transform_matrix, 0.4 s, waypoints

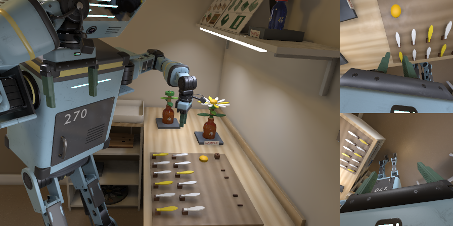R 303 -206 519, 0 0 -100, 0 -100 0, 110. L 240 471 210, -2 1 -100, 26 -96 -1, 34. Base. Camera 828 -592 733, -50 79 -36, 83 56 7
right matrix: 1.000 0.000 0.002 0.303 0.000 -1.000 0.001 -0.206 0.002 -0.001 -1.000 0.519; gripper: 0.110
left matrix: 0.965 0.263 -0.019 0.240 0.263 -0.965 0.008 0.471 -0.016 -0.012 -1.000 0.210; gripper: 0.034
base: 0.000 0.000 0.000

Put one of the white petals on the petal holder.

right matrix: 1.000 0.000 0.002 0.302 0.000 -1.000 0.001 -0.205 0.002 -0.001 -1.000 0.520
left matrix: 0.904 0.428 -0.010 0.334 0.428 -0.904 0.009 0.371 -0.005 -0.012 -1.000 0.163
